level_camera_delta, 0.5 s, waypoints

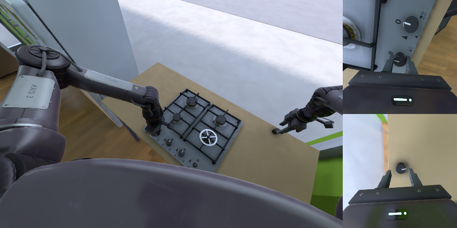R 635 619 286, 0 100 0, -52 0 -86, 48. L -82 627 267, 0 100 0, -49 0 -87, 32. Base. Head 10 58. Camera 1533, 0 85 53, 100 0 0

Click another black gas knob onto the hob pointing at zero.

R496507498 L498503501500500500489 B500500500 E500500
